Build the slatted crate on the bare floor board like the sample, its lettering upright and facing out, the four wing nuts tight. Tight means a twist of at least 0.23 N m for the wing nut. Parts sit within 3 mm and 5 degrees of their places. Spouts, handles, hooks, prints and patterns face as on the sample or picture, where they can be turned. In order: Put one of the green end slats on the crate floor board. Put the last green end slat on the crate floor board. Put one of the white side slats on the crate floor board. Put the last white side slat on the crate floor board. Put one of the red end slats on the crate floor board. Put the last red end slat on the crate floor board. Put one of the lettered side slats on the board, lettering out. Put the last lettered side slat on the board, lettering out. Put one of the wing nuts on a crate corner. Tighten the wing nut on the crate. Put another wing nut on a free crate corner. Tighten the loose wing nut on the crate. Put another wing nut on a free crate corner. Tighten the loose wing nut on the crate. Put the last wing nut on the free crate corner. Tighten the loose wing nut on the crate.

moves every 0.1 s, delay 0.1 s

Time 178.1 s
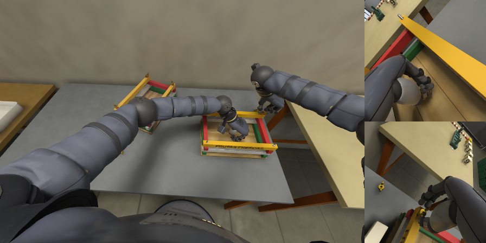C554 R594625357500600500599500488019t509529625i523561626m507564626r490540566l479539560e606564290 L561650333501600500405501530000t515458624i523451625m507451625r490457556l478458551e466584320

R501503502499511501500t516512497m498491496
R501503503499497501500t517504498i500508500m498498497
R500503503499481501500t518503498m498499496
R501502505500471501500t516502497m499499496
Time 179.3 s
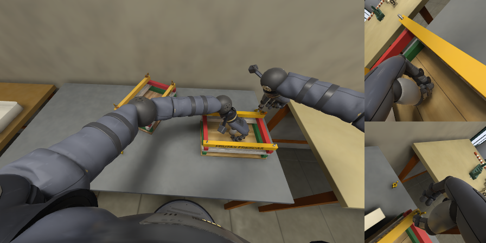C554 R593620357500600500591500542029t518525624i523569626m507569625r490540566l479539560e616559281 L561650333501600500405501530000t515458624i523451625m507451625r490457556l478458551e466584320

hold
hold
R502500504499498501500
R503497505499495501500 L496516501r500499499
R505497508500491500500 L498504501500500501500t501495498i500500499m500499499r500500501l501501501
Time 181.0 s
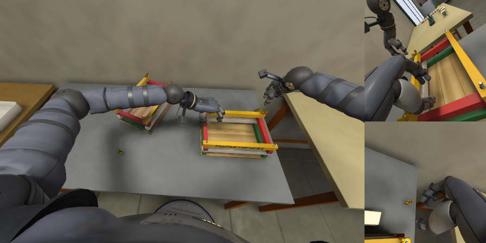C554 R599621370499600499536501593029t515525624i523569626m507569625r490540566l479539560e621558273 L526620339538593504408538491030t515476624i523431626m506431626r490460566l478461559e407577316

R506508511501481500500 L462478507502488489500
R505509511501482500500 L465480506502489490500
R505511510500482500500 L469482505502490491500
R505512511500482500500 L477487504502492493500
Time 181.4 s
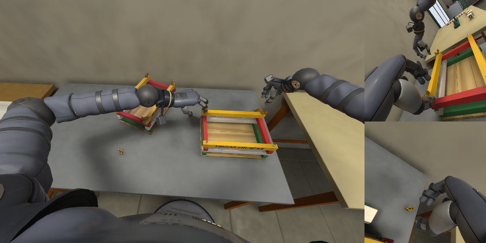C554 R602625375499600499510501599029t515525624i523569626m507569625r490540566l479539560e619561275 L511610343550585514418552477030t515476624i523431626m506431626r490460566l478461559e390576305

R506514511501482500500 L486493503501495496500
R506517511501481500500 L494497502501498498500
R507519511500482500500
R506524510500483500500
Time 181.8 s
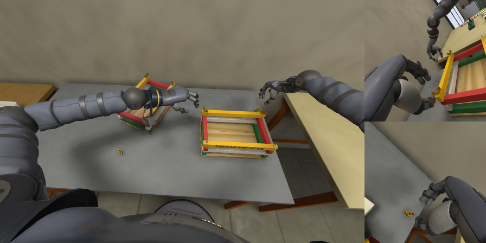C554 R604631379499600499483501599029t515525624i523569626m507569625r490540566l479539560e614567280 L506607344554582519423557473030t515476624i523431626m506431626r490460566l478461559e386576302

R504528509501485500500
R502525505501490500500
R501518502
R501509500500498499500
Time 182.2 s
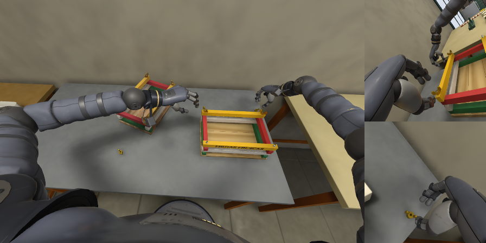C554 R606642382498600499466500594029t515525624i523569626m507569625r490540566l479539560e606575285 L506607344554582519423557473030t515476624i523431626m506431626r490460566l478461559e387576301

R501503499500499499500
hold
hold
hold
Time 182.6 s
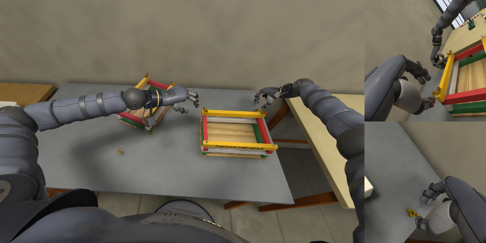C554 R606643382499600499465501594029t515525624i523569626m507569625r490540566l479539560e605575286 L506607344554582519423557473030t515476624i523431626m506431626r490460566l478461559e387576302

hold
R499499500
R498498499
R499498498
hold
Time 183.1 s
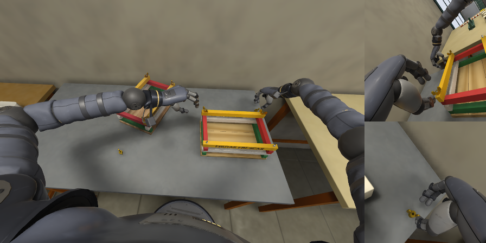C554 R605643382499600499465501594029t515525624i523569626m507569625r490540566l479539560e606575285 L506607344554582519423557473030t515476624i523431626m506431626r490460566l478461559e387576302

hold
hold
R500506500
R500513500501501500500
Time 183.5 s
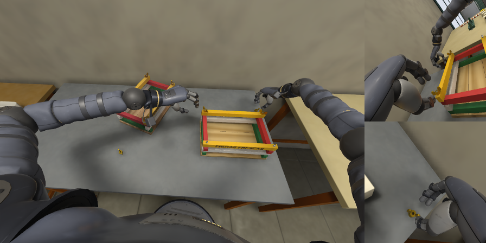C554 R606644382499600499465500594029t515525624i523569626m507569625r490540566l479539560e606575285 L506607344554582519423557473030t515476624i523431626m506431626r490460566l478461559e387576302

R500519500
R500520500
R500518500500500499500
R500514500
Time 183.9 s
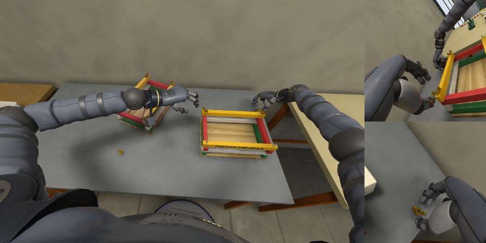C554 R606651382500600500466500594029t515525624i523569626m507569625r490540566l479539560e602580286 L506607344554582519423557473030t515476624i523431626m506431626r490460566l478461559e386576302

R499508500
hold
hold
Rt500503501i501495500m500496500
Ri501494500m500495500 L500500500
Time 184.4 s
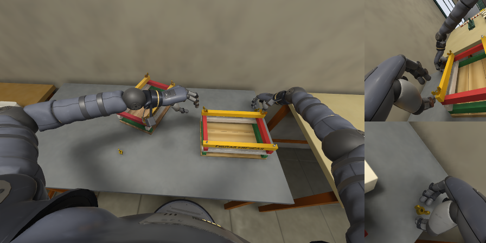C554 R605653382500600500466500594029t515525624i523569626m507569625r490540566l479539560e601581287 L506607344554582519423557473030t515476624i523431626m506431626r490460566l478461559e387576302

R500502499t500504500i500494500m500495500
Rt500506500i500493500m500495500
Rt500506500i500494500m500495500
Rt500506500i500494500m500495500
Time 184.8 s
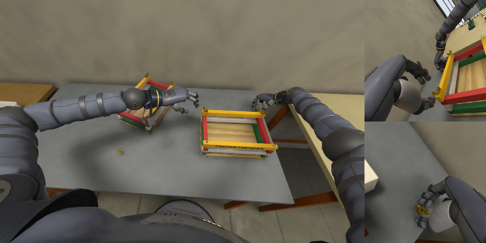C554 R606653382500600500466500594018t515528625i524561626m507562625r490540566l479539560e601581287 L506607344554582519423557473030t515476624i523431626m506431626r490460566l478461559e387576302

Rt500507499m500495500
Rt500504499i500498499m500499500
Rt501508498i499496498m500498499r500500499l500500499
Rt501509497i499495498r500500497l500500497
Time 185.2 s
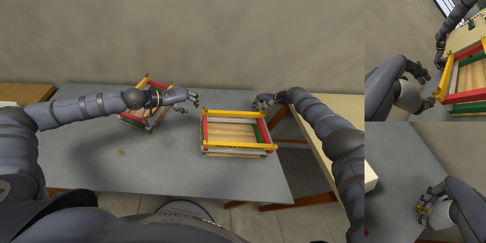C554 R606653382500600500466500594011t514532625i524557626m507558625r490540566l479539560e601581287 L506607344554582519423557473030t515476624i523431626m506431626r490460566l478461559e387576302

Rm499498499l501500497
Rr500500497
Rm500497499r500500497l501500498
Rt502507499l500500498
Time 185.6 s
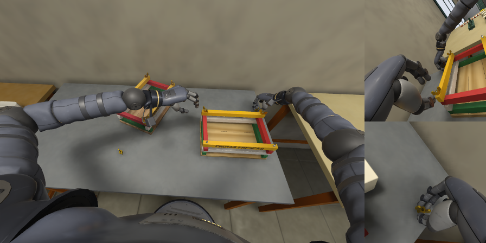C554 R606653382500600500466500594008t514533624i524556625m506557625r490540563l479539557e601581287 L506607344554582519423557473030t515476624i523431626m506431626r490460566l478461559e387576302

Rr500500497l500500498
R500500500l500500498
R500495500
R500486500i499495498r500501498l500501498e511489496
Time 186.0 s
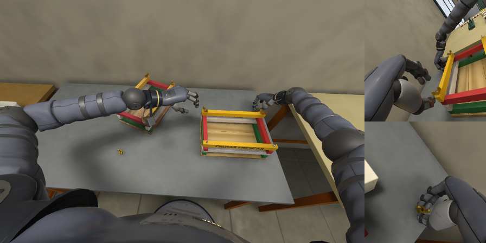C554 R606653382500600500466500594008t514533625i524556625m507557625r490540560l479540554e601580287 L506607344554582519423557473030t515476624i523431626m506431626r490460566l478461559e387576302

R500470500e518481493
R501457499t502506498i499496499m500498499l500501499e521476491
R501448499t502505498m500499499r500501500e520474492
R500446500l500500501e517471492
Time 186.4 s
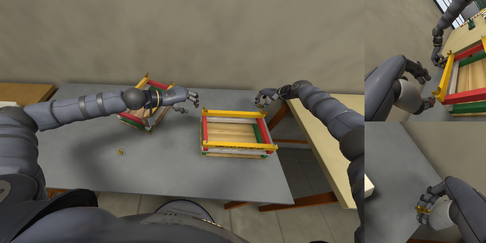C554 R606640382500600500466500594008t514533624i524557626m507557625r490541558l478541552e609571283 L506607344554582519423557473030t515476624i523431626m506431626r490460566l478461559e386576302

R500448500r500501501
R500453500
R500464500
R500478500
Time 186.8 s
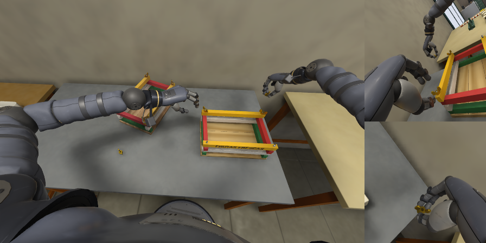C554 R606618382500600500466500594009t515533624i524556626m507557625r490542559l478541553e614561281 L506607344554582519423557473030t515476624i523431626m506431626r490460566l478461559e387576302

R500490500
hold
hold
hold
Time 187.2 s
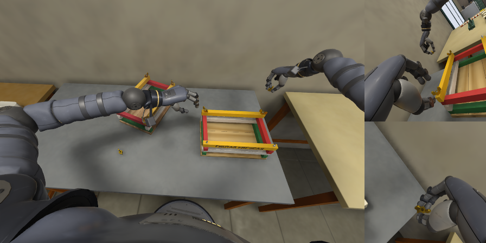C554 R606614382500600500466500594009t515533624i524556626m507557625r490542559l478541553e614560281 L506607344554582519423557473030t515476624i523431626m506431626r490460566l478461559e386576302

B500500499
B500500489
B500500471
R502500499 L502500500 B500500453
R504500498 B500500445
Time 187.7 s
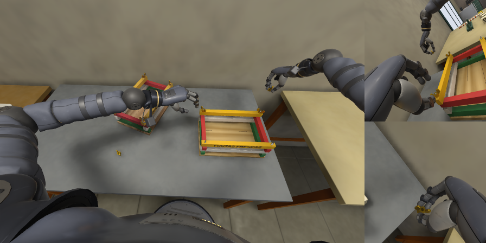C554 R606614382501600500466500594009t515533624i524556626m507557625r490542559l478541553e616560279 L506607344554582519423558473030t515476624i523431626m506431626r490460566l478461559e389576304

R504500498 B500500447
B500500458
R497499500 B500500476
R496499501 L497500500
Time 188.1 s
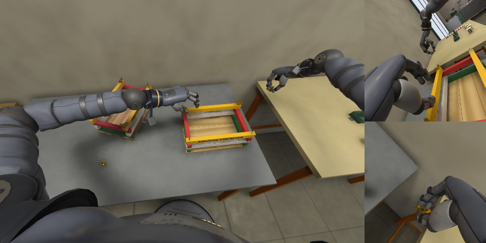C554 R606614382500600500466500594009t515533624i524556626m507557625r490542559l478541553e614560281 L506607344554582519422557473030t515476624i523431626m506431626r490460566l478461559e386576302

R496500502 L497500500
R498500501
hold
hold
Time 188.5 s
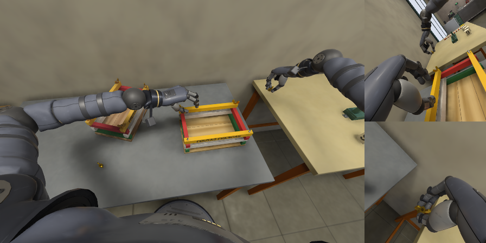C554 R606614382500600500466500594009t515533624i524556626m507557625r490542559l478541553e614560281 L506607344554582519423557473030t515476624i523431626m506431626r490460566l478461559e387576301

R496500494500498500500 L504505499499500502500t500496501i500506500m500506500
R490499486500495500500 L507512500498500505500
R483499474500490500500 L514523500497500510500t500495500i500507499m500506499
R476499464500486500500 L520532499495501514500t500494500i500507500m500506500
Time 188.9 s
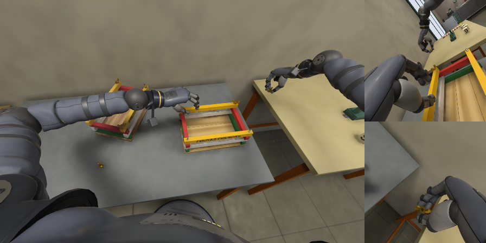C554 R603614378500600500461500592009t515533624i524556626m507557625r490542559l478541553e618560276 L508611344550585518420553472022t515473625i523436626m506436626r490460566l478461559e391579304

R472500457500483501500 L525538498494501517500t500494500m500505500
R470500454500482501500t502506499i499495498m499498499e519498470 L527541499494501518500t500494500i500505500m500505500
R468500453499481500500i499494498m499497499 L527542499494500518500t500494500i500507500m500506500
R467501453499481500500t502507499r499500499l500500499 L526542499494500518500t500494500i500506500m500505500
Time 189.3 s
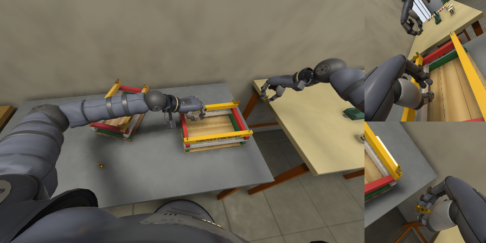C554 R591614360500600501440500580008t515533624i524556625m506557624r490542559l478541553e626560264 L518628343528596509409529470008t515466625i523443626m506442625r490460566l478461559e407585313

R468502452499481501500m500498499 L524540499495501517500t500494500i500506500m500506500
R469503452500482501500 L522536499496501516500t500494499
R470504455500483501500r500501499 L517527499497500511500t501495498i500504499m500503499r500500499
R473507460499484500500e505499487 L510519499498500506500t501490497i499505498m500504498r500500497l501500499
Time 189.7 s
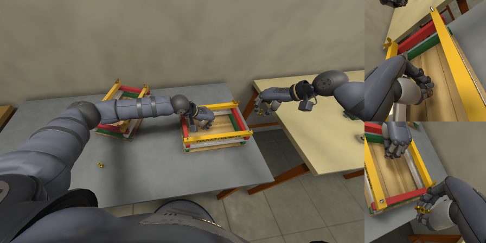C554 R577615340500600501421500561008t515533625i524556625m506557624r490542558l478541553e630561254 L527645342504600501405504470000t515459625i524449626m506448626r490460566l478461559e425588318

R480508472499488500500 L503514500499500503500t501492497l501499497
R487508484499493501500 L499512500t500496499i499502499m500502499r500500497
R494505493499497501500t502506498i498496498 L498511500r500500497l500500498
R499502498t501505499i498496499m500499500r500499501 L498511499l500500498
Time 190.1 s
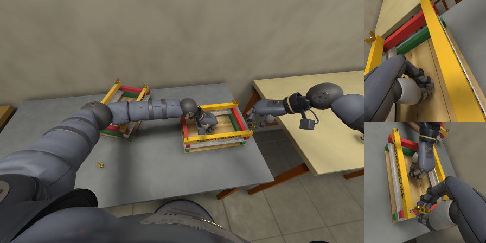C554 R570618329500600500413500549008t515533625i524556625m506557624r490543558l478541552e632561252 L528650342500600500405500469000t515458624i524450625m506449625r490459563l479460556e428590318

Rl501500501 L497515499t501492497i499504498m499504498r500499498e499503498
L496517499t502486495i498506497m499506497r500499498l500499498
Rr500500501 Lr500500497l500499498
Lr500499497l500499498
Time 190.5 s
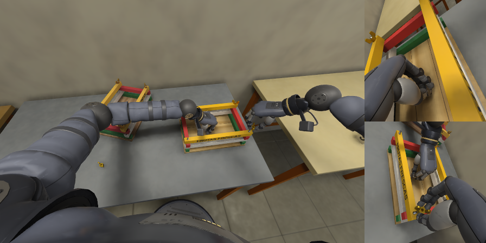C554 R570618330500600500413500549009t514532625i523556626m506557625r490542559l479541553e632561253 L528650343501600501405501470000t514457624i523450625m506450625r490459560l479459554e428589319

L497517500l500499498
Lr500499498
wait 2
R501502503 Lr499499499l500500499
R502503505
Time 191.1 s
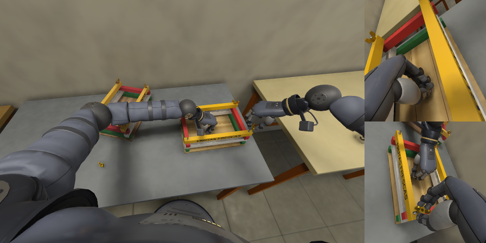C554 R570618330500600500413500549009t514532625i523556626m506557625r490542559l479541553e632561253 L528650343501600501405501470000t514457624i523450625m506450625r490458557l478458552e428589319

hold
hold
hold
R501505502
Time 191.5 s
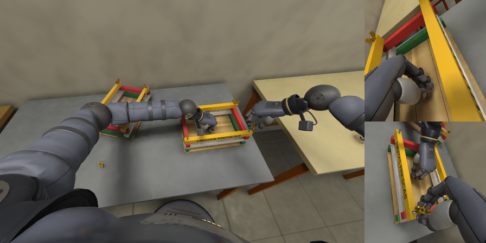C554 R570619330500600500413500549009t514532625i523556626m506557625r490542559l479541553e631562253 L528650343501600501405501470000t514457624i523450625m506450625r490457556l478458551e428589319

R500509503
R500511503
R500511503
R500510502
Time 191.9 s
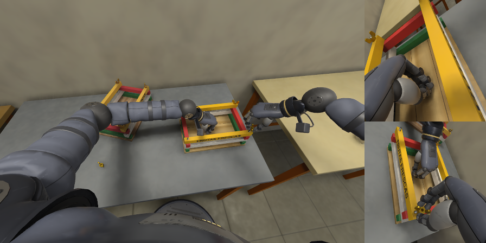C554 R570622330500600500413500549009t514532625i523556626m506557625r490542559l479541553e631563254 L528650343501600501405501470000t514457624i523450625m506450625r490457556l478458551e428589319

R501508502
hold
R501502503
hold
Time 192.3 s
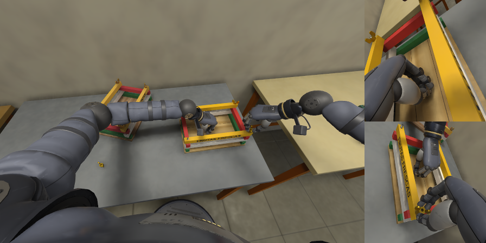C554 R570624330500600500413500549009t514532625i523556626m506557625r490542559l479541553e631564254 L528650343501600501405501470000t514457624i523450625m506450625r490457556l478458551e428589319

hold
R501503503t501509497i499494497m500498498 L497519500
R501504502t501510497i499493497m500497498r500501498l500500499 L497520499500500501500
R501505502t501510497l500501498 L496521499
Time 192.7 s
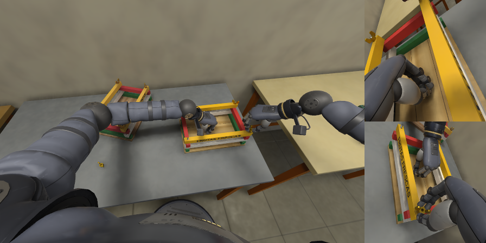C554 R570624330500600500413500549008t514533624i524556625m506557624r490542559l478541553e631564254 L528650343501600501405502470000t514457624i523450625m506450625r490457556l478458551e428590319

R501506503t501507498i499495498m500498499 L496523498499500500500
Rt501502500i499499500m500499500r500499501l500500501
Rt500499500i500501500m500501500
Rt501498500i500503500m500502500 L497523499499500502500
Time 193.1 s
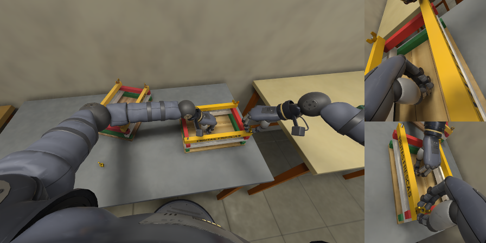C554 R570625330500600500413500549010t513532625i523556625m506557624r490542558l478541553e631564254 L528650343503600502405503470000t514456623i523450625m506450625r490457556l478458551e428590319

Rt501497500i500504500m500504500
Rt501496500i500505500m500505500
Rt500492500i500512500m500510501r500500502l500500502
Rt500494500m500509501r500500504l500500503
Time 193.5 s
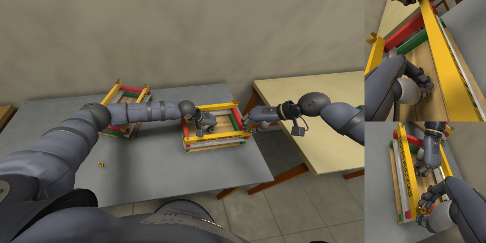C554 R570625330500600500413500549021t514527625i524563625m506564624r490541559l478541554e631564254 L528650343502600502405503470000t514456623i523450625m506450625r490457556l478458551e428590319

Rl501498504
Rm500503500r500500503
Rt501500500r500500502l501499503
Rr500500502
hold
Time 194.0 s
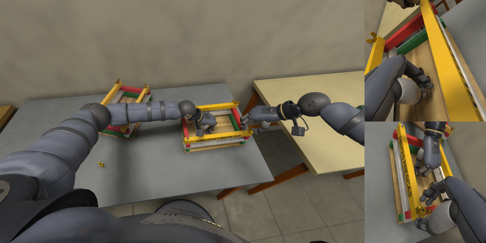C554 R570625330500600500413500549032t515523625i524570625m506570625r490541564l479539559e631564254 L528650343502600502405503470000t514456623i523450625m506450625r490457556l478458551e428590319

R498499504r500499501
R493497505r500499501
R491498503
R492500500
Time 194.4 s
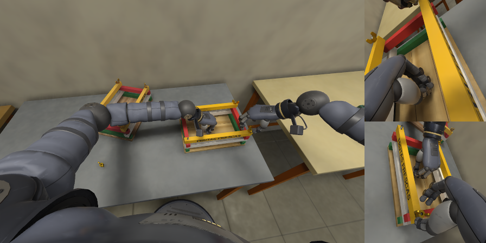C554 R567624331500600500413500549032t515523625i524570625m506570625r490540566l479539559e631564255 L528650343502600502405503470000t514456623i523450625m506450625r490457556l478458551e428590319

R492501500
R491502503
R490502506
R491502508t502504499
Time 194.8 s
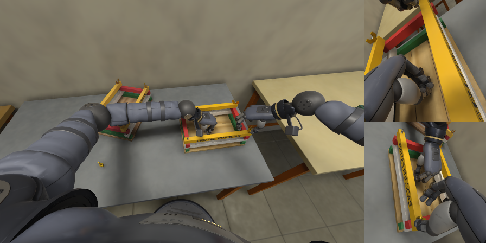C554 R563624330500600500413500549035t514520625i524570625m506570625r490540566l479539559e630564257 L528650343502600502405503470000t514456623i523450625m506450625r490457556l478458551e427590319

R494502511t501505499
R496502513t500506498
R499502514t499505499
R502502514t498505499
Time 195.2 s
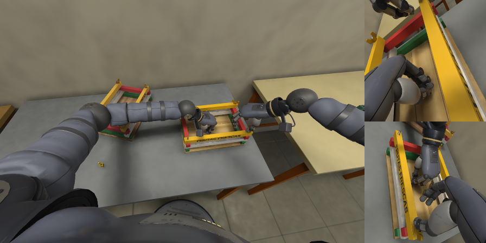C554 R561624334500600500413500549031t517523624i524570625m506570625r490540566l479539559e628565261 L528650343502600502405503470000t514456623i523450625m506450625r490457556l478458551e428590319

R505502513
R508503512t497502500
R510503510t497500500
R512503507t497498500e501498499
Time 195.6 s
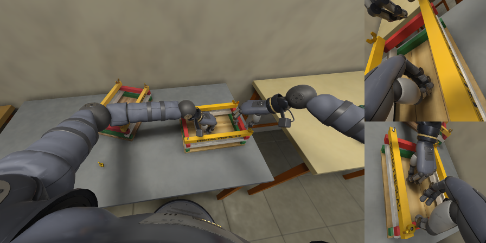C554 R563624337500600500413500549027t516528623i524570625m506570625r490540566l479539559e628566262 L528650343503600502405503470000t514456623i523450625m506450625r490457556l478458551e428590319

R512503504t497497500e502495498
R512503502t497496501e503497495
R511503499t498495501
R510503496t499494501
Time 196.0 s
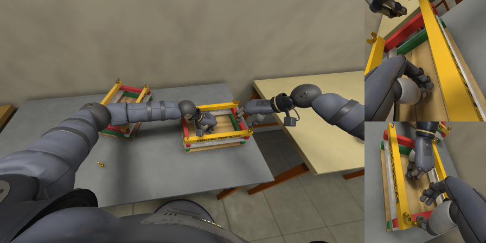C554 R567624337500600500413500549028t513526624i524570625m506570625r490540566l479539559e629564260 L529650343503600502405503470000t514456623i523450625m506450625r490457556l478458551e428590319

R507503494
R504503493t501495501
R501503493
R499502493t502497501
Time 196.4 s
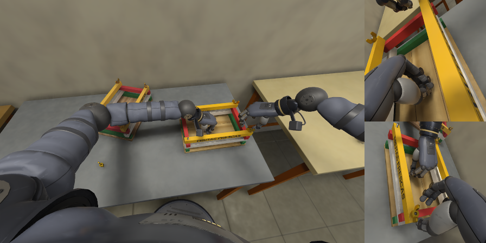C554 R569624333500600500413500549032t512522624i524570625m506570625r490540566l479539559e630564257 L528650343502600502405503470000t514456623i523450625m506450625r490457556l478458551e428590319

R496502494t503498500
R494502496t504499500
R492502498
R491502501t504501500
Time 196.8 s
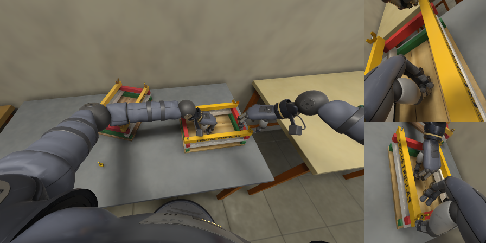C554 R566624330500600500413500549035t513519625i524570625m506570625r490540566l479539559e631564255 L528650343502600502405503470000t514456623i523450625m506450625r490457556l478458551e427590319

R490502505t504503500
R491502507
R493502510t503505500
R496502512t501506500
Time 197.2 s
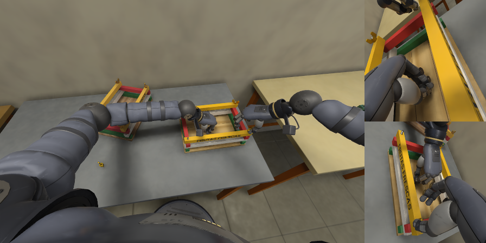C554 R562624331500600500413500549036t517519625i524570625m506570625r490540566l479539559e629564259 L528650343502600502405503470000t514456623i523450625m506450625r490457556l478458551e427590319

R498502513
R501503514t498506499
R504503514
R506502513t497504499
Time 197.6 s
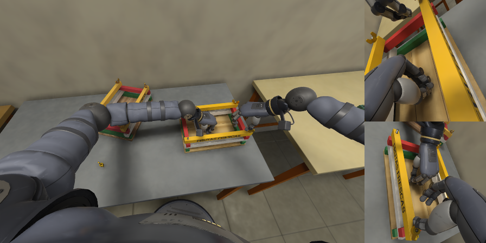C554 R561624335500600500413500549030t519525625i524570625m506570625r490540566l479539559e628565262 L528650343502600502405503470000t514456623i523450625m506450625r490457556l478458551e428590319

R509502511t496502499
R511503509t495500500
R512503505t495498500
R512503502t496497500
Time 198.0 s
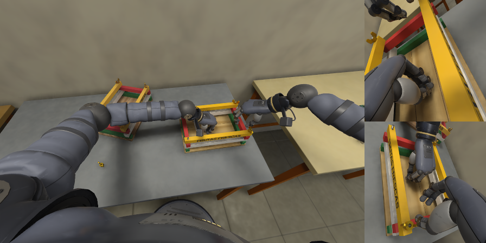C554 R565624338500600500413500549027t515528624i524570625m506570625r490540566l479539559e628565262 L529650343503600502405503470000t514456623i523450625m506450625r490457556l478458551e428590319

R512503500t498495500
R511503497t499495501
R508503495t500494501
R505503493
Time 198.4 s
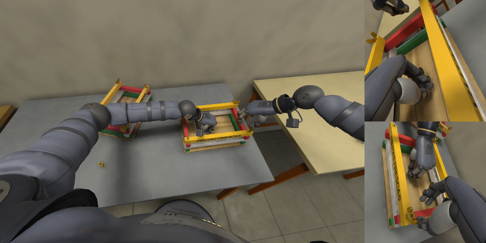C554 R568624335500600500413500549030t513525624i524570625m506570625r490540566l479539559e629565259 L528650343503600502405503470000t514456623i523450625m506450625r490457556l478458551e428590319

R502503493t501495501
R500502494t502496501
R500502497t503497501e502497496
Re501496499
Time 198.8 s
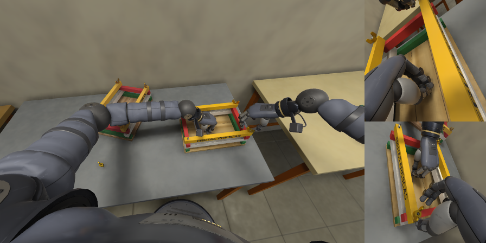C554 R568624332500600500413500549034t512521625i524570625m506570625r490540566l479539559e630564256 L528650343502600502405503470000t514456623i523450625m506450625r490457556l478458551e428590319

Rt504499500
Rt504500500
R501502503t504501500
R499502500
